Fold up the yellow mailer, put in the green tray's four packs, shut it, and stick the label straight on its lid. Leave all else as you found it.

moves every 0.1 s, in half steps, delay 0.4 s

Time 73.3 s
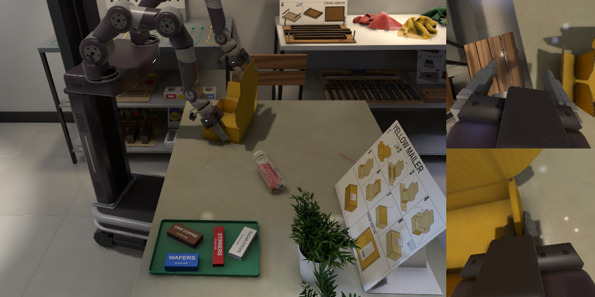C534 R499713581554582483469501405017e450598593 L528691676557582488461514409094e472578684

hold
L499498497
L496494488
L491488476
L489480468
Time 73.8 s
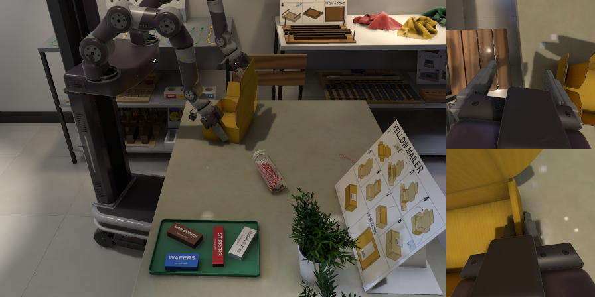C534 R499713581554582483469501405017e450598593 L529694676556581482469499405094e474582687

L488474462
L485474456497500501500
L483482450492500502500
L482490440485500505500
L479498434476500509500
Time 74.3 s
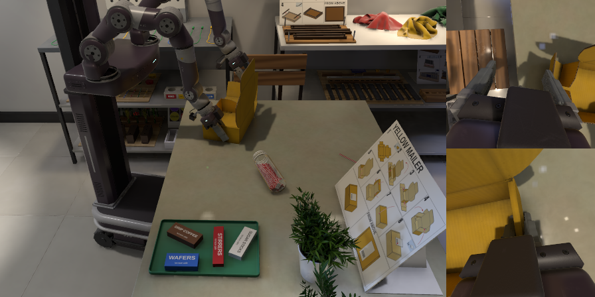C534 R499713581554582483469501405017e450598593 L527691671556581482469500405094e472579684

L478512435470500510500
L478526435468500511500
L481536442466502510500
L483542447466502510500
L486538461474502508500
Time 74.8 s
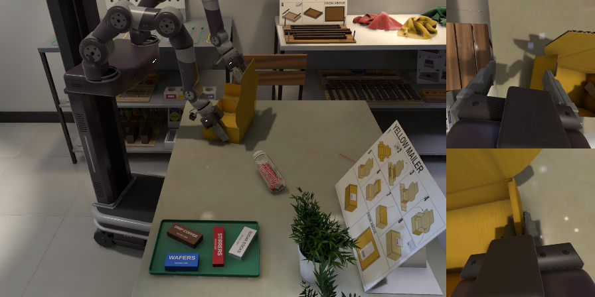C534 R499713581554582483469501405017e450598593 L522688655552580471471485406094e469576677

L489530472486502503478
L489518472495500501500
L487506471499500502473
L488500469504502500500
L488498469508502498500
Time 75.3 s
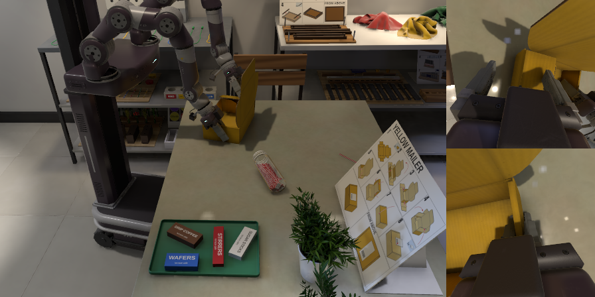C534 R499713581554582483469501405017e450598593 L518698641546573449473457414089e476587674

L494496480
L498500492503500499500
L498512499508500498500
L500522500515500495495
L499528502518500494500
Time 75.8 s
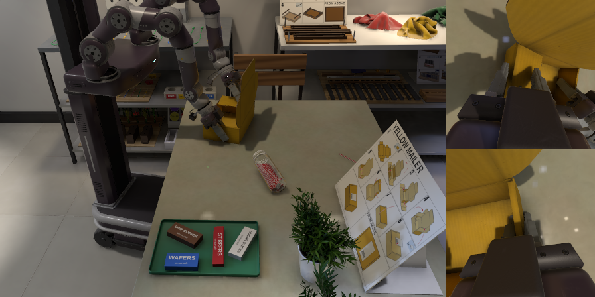C534 R499713581554582483469501405017e450598593 L515699633546574451472459413047e475588667

L499530502520500494493
L499532502523500493500
L499532502522500495494
L501532503519500495500
L501530503518500494486
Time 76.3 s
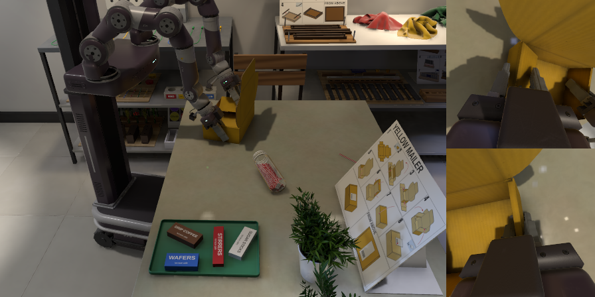C534 R499713581554582483469501405017e450598593 L515704634549577459471470409036e474590663

L503520511523500493500
L503518511522500495500
L503516511514498497500
L502512508505498499483
hold
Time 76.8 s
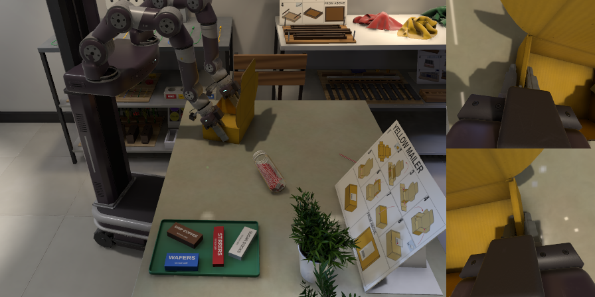C534 R499713581554582483469501405017e451598593 L516710635554580475469491405018e473596656

hold
hold
L503508502499500495497
L504506500499498490500
L508504502509498482500
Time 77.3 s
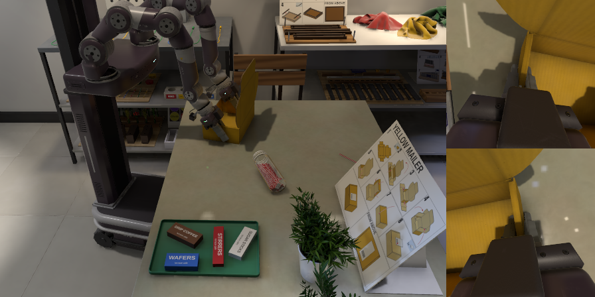C534 R499713581554582483469501405017e451598593 L516712636556581482469500405013e472597653

L512502503518500474508
L514504504524500468508
L512506503527498467508
L511510505529496468508
L511514505528498473508
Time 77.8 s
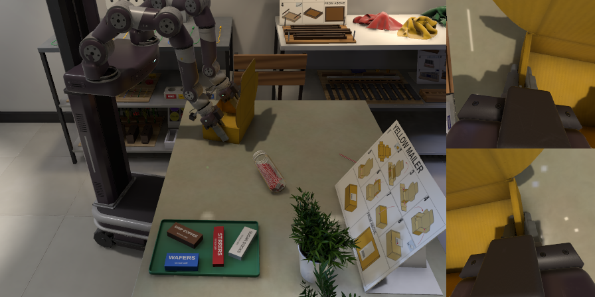C534 R499713581554582483469501405017e451598593 L516712636560579485468506405014e471598652

L510516506524494475508
L511518505518494478508
L510520503511494481508
L510520503506494483508
L510520503505496484508
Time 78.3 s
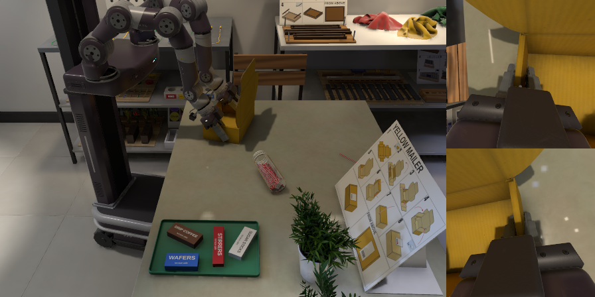C534 R499713581555582483469501405017e451598593 L517711637569572498466529410026e468601646

L510520503504496486508
hold
L508520502503496488508
L508520502500496488510
L505516499490494497507
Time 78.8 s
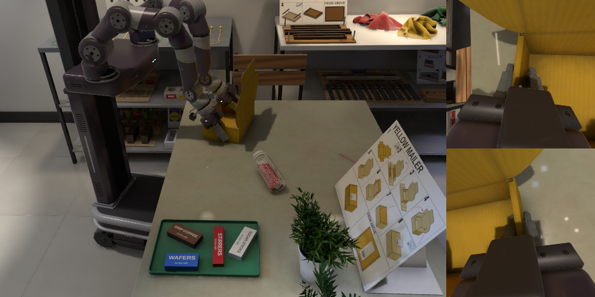C534 R499713581555582483469501405017e451598593 L518711637572570502468535412030e467602643

L502510497480492506500
L501506498479494508500
R500508500499500497519 L502500501484496507500
R500502500 L502498501484496507500
R500494500 L499494502482498510500
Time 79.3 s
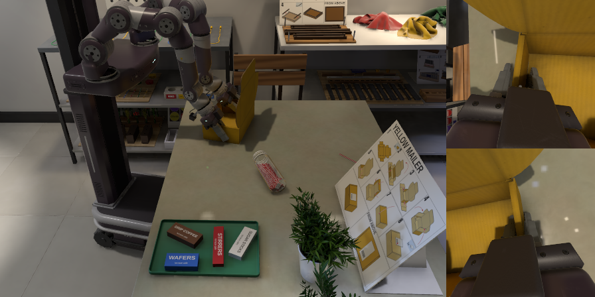C534 R499713581555582483469501405017e451598593 L517711637569572500469530410037e468602644

R502480501 L497486498478500513500
R499464502 L493474496476500513500
R492448502 L488454500483500508500
R486434503 L485436505
R485424502 L485424505
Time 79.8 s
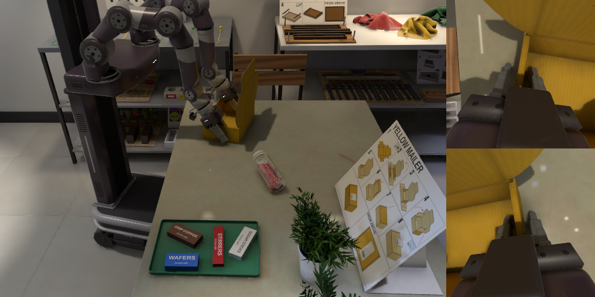C534 R499712581555582483469501405036e450597593 L517711637560579490470511405037e469598649

R480422497 L485418510
R464432471505500499500 L480418532499500502500
R445448443510502499500 L474424562
R432478426507506504500 L469448586500498500500
R427504416502508513527 L467474604504496500500
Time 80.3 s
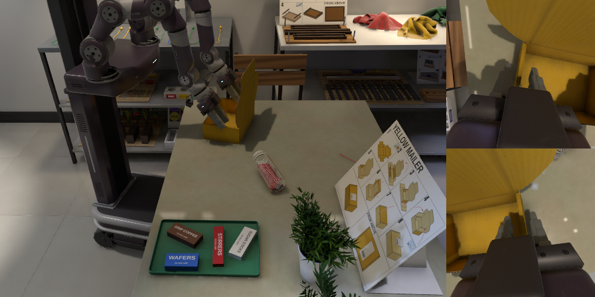C534 R496695582556581483469501405036e444584594 L513695637556581482469500405037e466583656

R426516410499510521500 L467486611511496505500
R432516416498512527500 L469488605515494509500
R457510448499508521500e505494465 L479492565511496509500e489486526
R484502481 L493496524
R496502495
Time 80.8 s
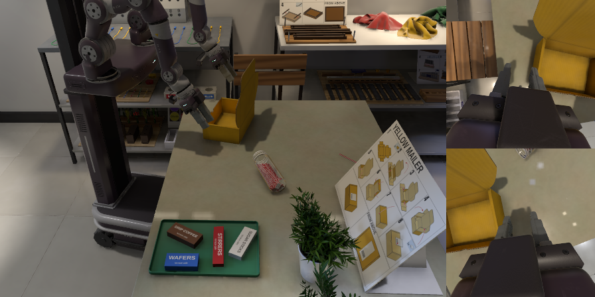C534 R480687564551585484465504406054e432572582 L505681658555582484471501404037e458567671

hold
hold
hold
hold
hold
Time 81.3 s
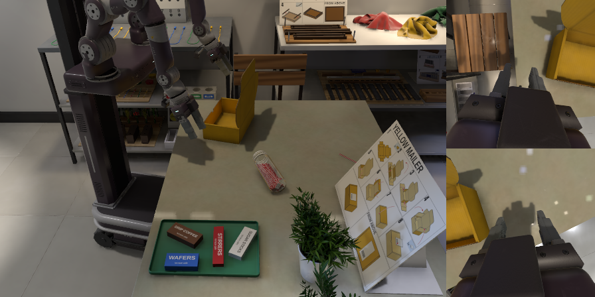C534 R472689555540590482461499408063e431571574 L502680669551585490472505404037e456563679

R497500498 L498500503502498501462
R474504470501504510500 L486496538508498507500
R443512435504508524500 L472490584514496516500
R429514417508510529500 L466486606515496521500
R427514411510510530500 L464486609514496523500
R439512423508508526500 L470488592511496521500
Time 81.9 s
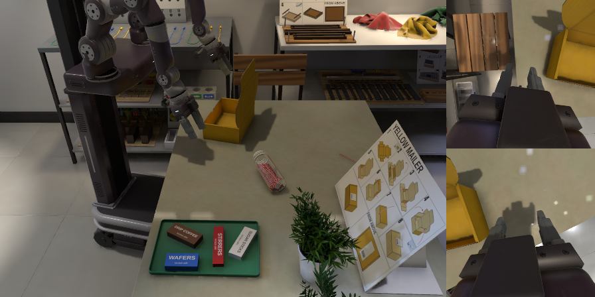C534 R472689554540590482461499408063e431571574 L502680670551585491473506404017e456563678

R454508441508506517500 L478492571508496517500
R463504449510504511500 L481492561506498513500
R463504454510504511500 L480492563506498513500
R457508455512506514500 L473490582503498518500
R459508452516508519500 L469488605503498523500
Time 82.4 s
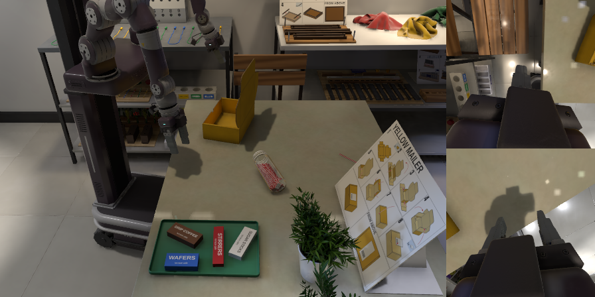C534 R456694535516598486455495411063e428572559 L494677695535594502474512404000e451557692

R471504466512506514500 L464488616499498525500
L465488612497496524500
L469488598495498523500
L476492579491498523500
L484494546483498516500
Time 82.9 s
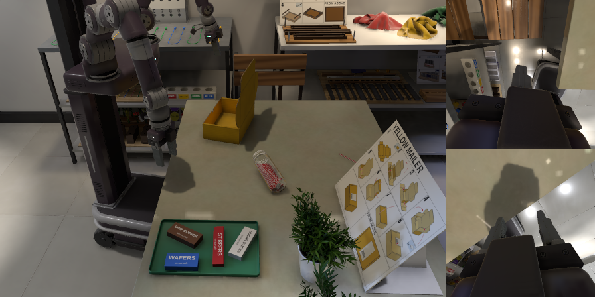C534 R445696521502600499450500413063e423577548 L488675715520598506473511404000e448556702

L493496519474498505500
L498498503469498497500
L498500499469498497500
L497500501478500498500
hold
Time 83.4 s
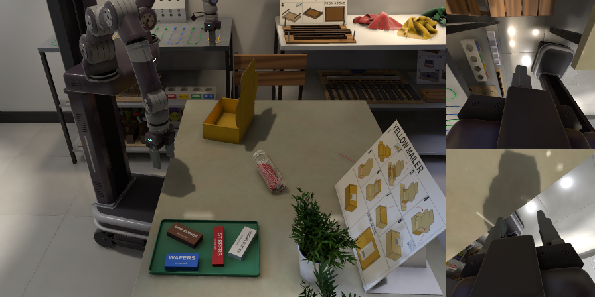C534 R444696520500600500449500414063e423578547 L482673737500600496474496404000e447559716

hold
L498498499
L498498499
B501493499
B502480498
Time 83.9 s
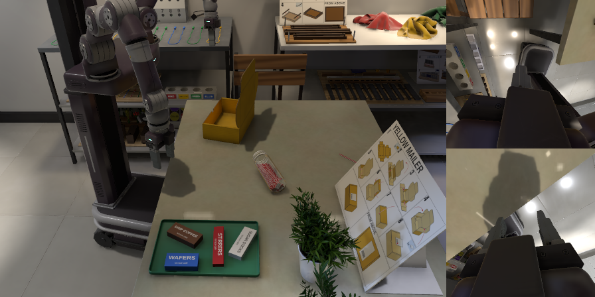C534 R444696520500600500449500414063e423578547 L481673738502597474474475406000e447563724

B504465497
B506454495
B506449494
B506449494
R499496506500500500500 B505455495
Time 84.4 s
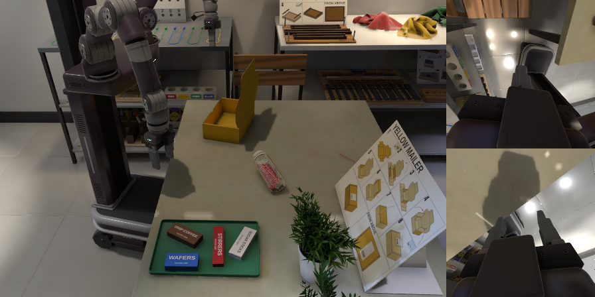C534 R443695517500600499449499414063e422578543 L481673735501596474474475407000e447563719

B504468497
B502483498
B504491499
B511486498
B520475496
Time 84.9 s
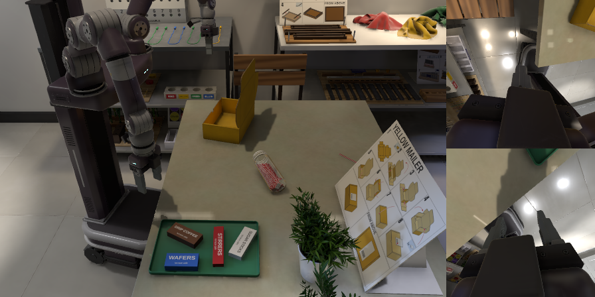C534 R436696487500600501447501415063e416578516 L479672704501597475472476407000e444563692

B525468495
B524468495
B518475496
B510488498
B510497500
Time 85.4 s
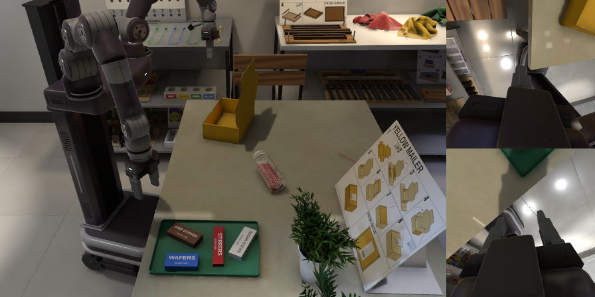C534 R436695478500600499447499416063e417578504 L481673695501596474472475407000e447563680

B521499501
B535497500
B545495500
B549493500
B546494500
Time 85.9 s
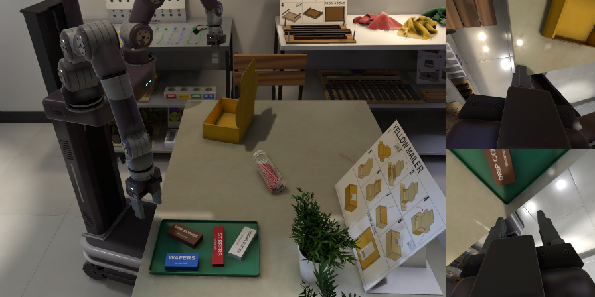C534 R440696463500600501445501416063e421577491 L487672679501597475470476408000e453563666

B536496500
B522497500
hold
hold
hold
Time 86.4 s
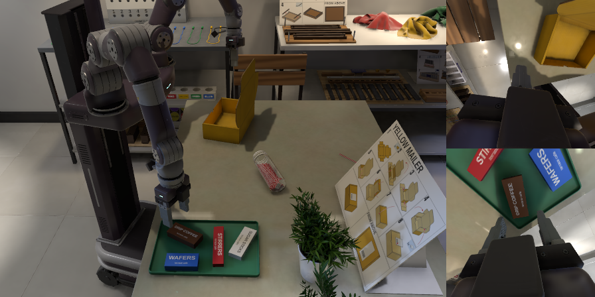C534 R463697452499600501446500416063e443578481 L510673668500597475471476407000e475563656

hold
hold
hold
hold
hold
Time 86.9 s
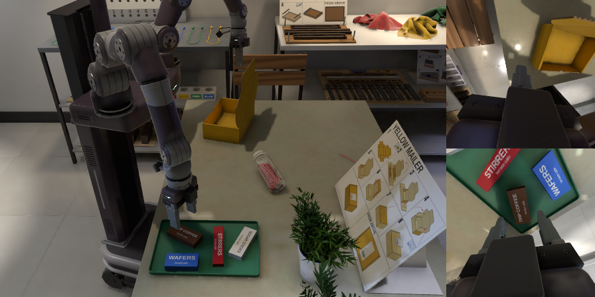C534 R466695451500600500445500416063e447577478 L513672667501597474471476408000e479563654

R493524503500498500500 L497498501
R492552505
R493564503498498499500
R493564503498498499500
R495552501
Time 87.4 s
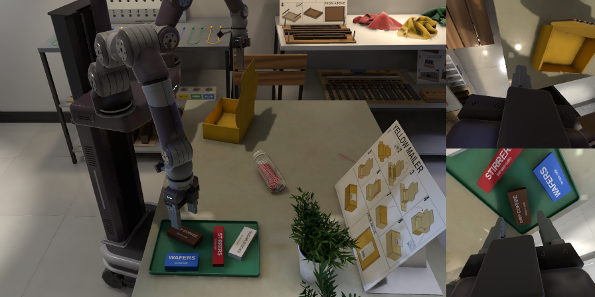C534 R467696451500600500446500416063e448578478 L514673667501597474471476408000e480563654

R496536500
R497518501
hold
hold
hold
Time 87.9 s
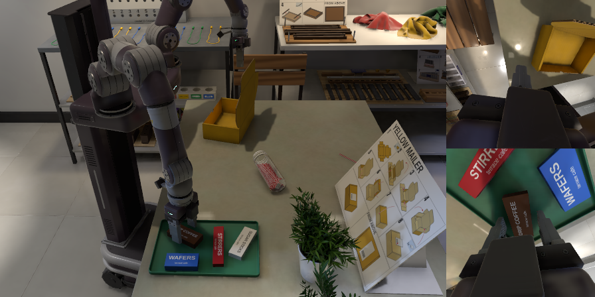C534 R466712451500600500447500415063e451590473 L514673666501597474471476408000e480563654

R500498500500500500460
R500498500500500500460
R497500501500500500460
R497500501500500500490
R497500501500500500490
R497500501500500500490
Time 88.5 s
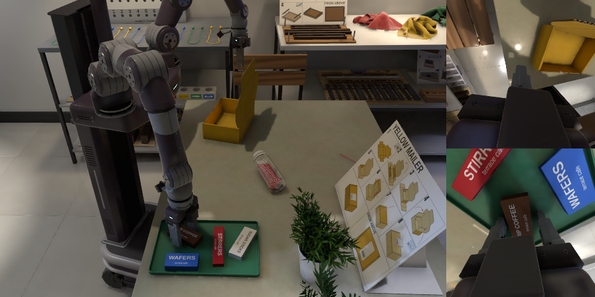C534 R466714452500600500447500415058e451592473 L514673667501597474471476408000e480563654

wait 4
R498460499
R499420502
R500398512
R501396526501498498500
R508420561
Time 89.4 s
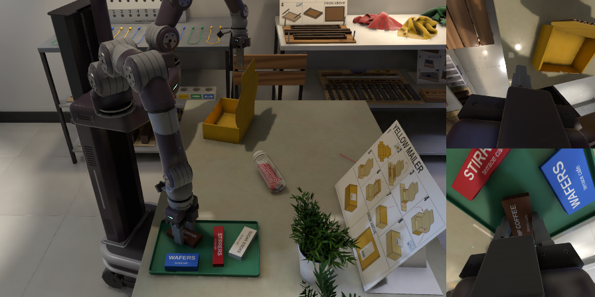C534 R466714452500600500447500415043e451592473 L514673667501597474471476408000e480563654

R513454594502500501500
R516480613502498501500
R514494619502496501500
R514498619503496499500
R514498619503494499500
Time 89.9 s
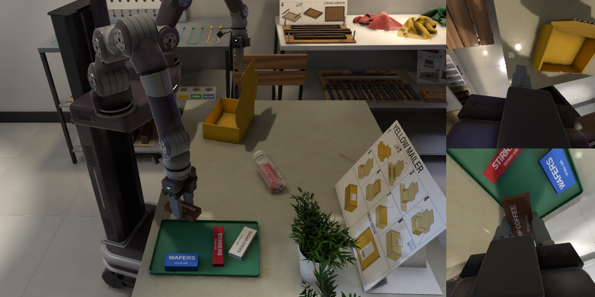C534 R467691459501600499448500415043e447571484 L514673667501597475471476408000e480563654

R513500620503492499500
R514500619501492498500
R515500617503494499500
R516500620503494499500
R513500620503492499500
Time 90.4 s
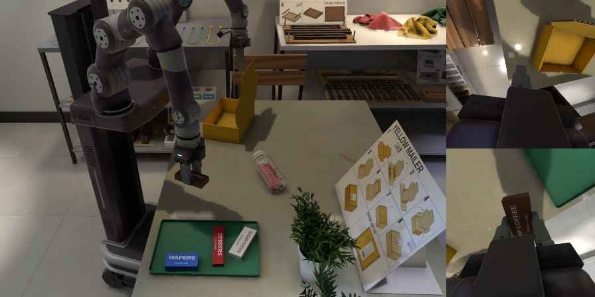C534 R471688491499600499450499413043e453565503 L515673667501597475471476408000e480563654

R513500620503492499500
R514500619503494499500
R517500618503494499500
R522498618504492500500
R526498619504492500500
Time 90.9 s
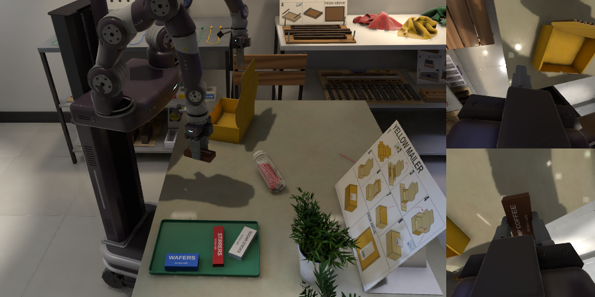C534 R476689524500600498456499410043e459564526 L515673667501597475471476408000e480563654

R532498617503492499500
R535496615503492499500
R536496613504494500500
R537496616505494499500
R537496616504494498500
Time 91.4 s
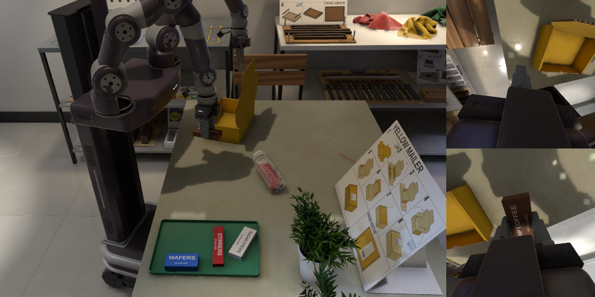C534 R483689556500600498462498407043e459567549 L514673667501597475471476408000e480563654

R537496616503494499500
R537496616
R537504612
R532532597
R526562577
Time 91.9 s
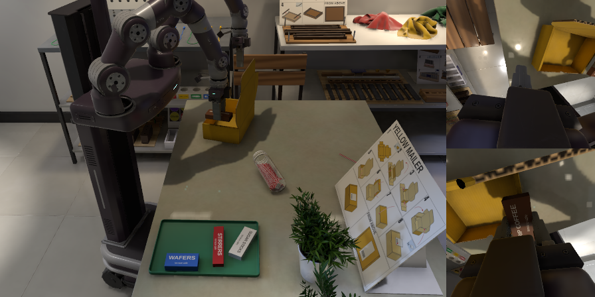C534 R493689588500600499468499405043e460574566 L514673667501597475471476408000e480563654

R517584545
R508594517
R501580503
R498554499
R498528499
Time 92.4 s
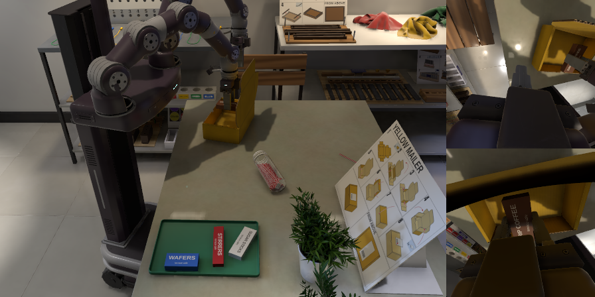C534 R503696615499600499469498405043e464593580 L514673667501597475471476408000e480563654

hold
hold
hold
hold
hold
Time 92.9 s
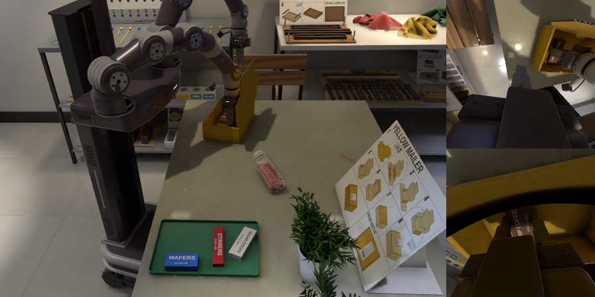C534 R504714617500600500469500405043e466609583 L514673667501597474471476408000e480563654

hold
hold
R498496499500500500513
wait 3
R497496498
R497490498
R495468501
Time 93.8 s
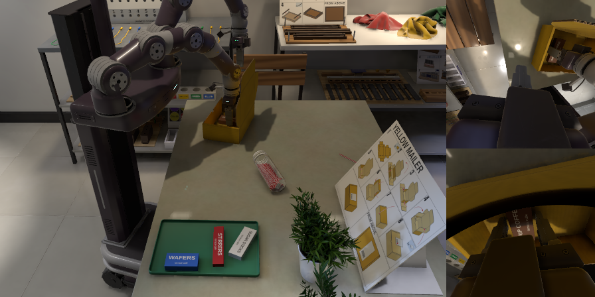C534 R504714617500600500469500405056e466609583 L514673667501597474471476408000e480563654

R489434503
R481408493
R473396472
R466414440
R464452405
R462482386
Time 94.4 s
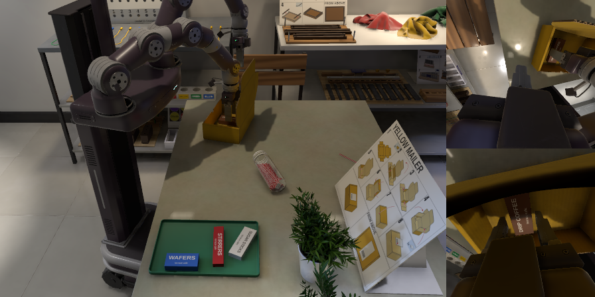C534 R503707618500600500469500405056e465602583 L515673667500597474471476408000e480563654

R463494379
R463498377497500501500
R461498376
R462498378497498501500e503466441 Le500502500
R461500376497496501500
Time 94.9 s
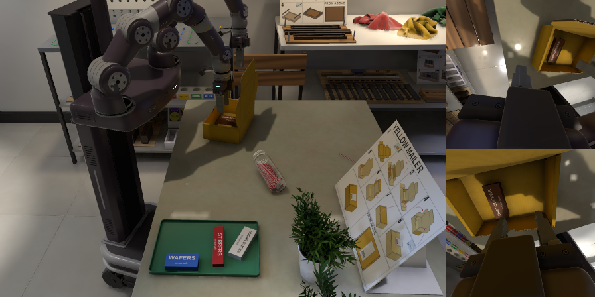C534 R495689599501600501470501405056e459578571 L514673667500597474471476408000e480563654

R464500375497494501503
R467500377497494501500
R471502375497494501500
R478504374497494501500
R481504374497494501500
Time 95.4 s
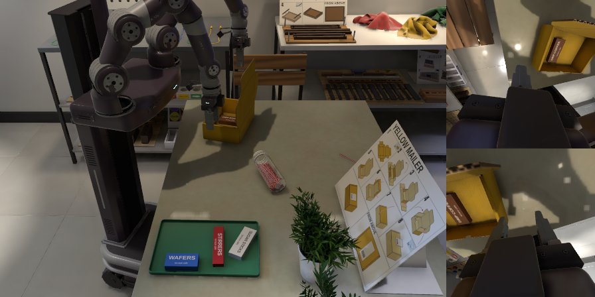C534 R485689565501600501471501404056e459568554 L514673667501597474471476408000e480563654

R483506375497494501500
R482506372497494501500
R484504373497496501500
R484504373498496499500
R482506372497494501500
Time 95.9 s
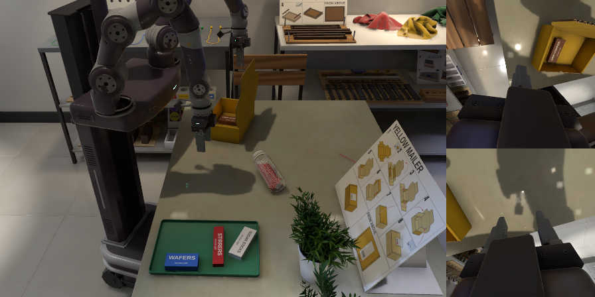C534 R478690532500600501477501403059e460565531 L514673667500597474471476408000e480563654

R484506373497494501500
R484506373497494501500
R484506373497494501500
R482506372497494501500
R482506372497494501500
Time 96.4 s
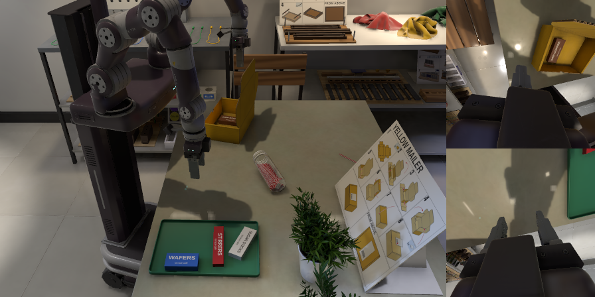C534 R474692497500600501483501401059e457567506 L514673667500597474471476408000e480563654

R485506371496494500500
R484504373497494501500
R484504376497494501500
R485506386497494501500
R487504406498494499500
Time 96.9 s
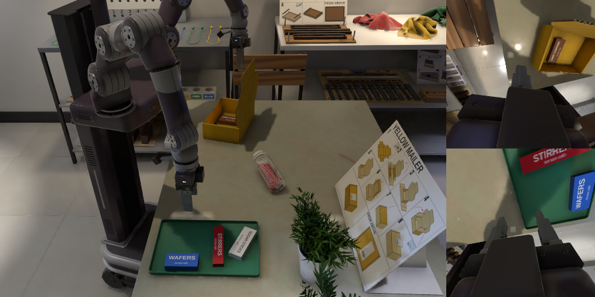C534 R470693462500600501489501401059e450573485 L514673667500597474471476408000e480563654

R492502436
R494500471496498500500
hold
hold
R499498502500500500500
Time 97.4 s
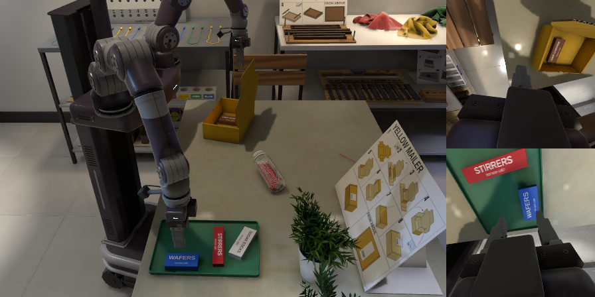C534 R466695431500600501495501400059e444585470 L514673666501597474471476408000e480563654

hold
hold
R497526501
R496554502
R495566501
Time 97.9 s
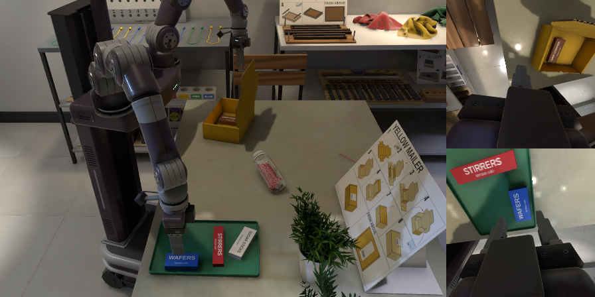C534 R466695428500600500496500400059e444586469 L514673666501597474471476408000e480563654

R496566502500498500500
R497552501
R498536499
R497518501
R499506502
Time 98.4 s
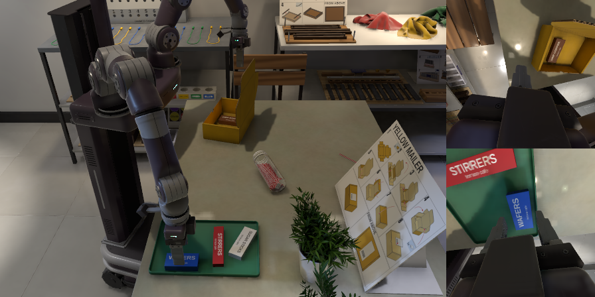C534 R465707428500600501496501400059e445593466 L514673666501597474471476408000e480563654

R499504502500500500460
R499504502500500500460
R499504502501500498460
R498504503503500499490
R498504503502500501490
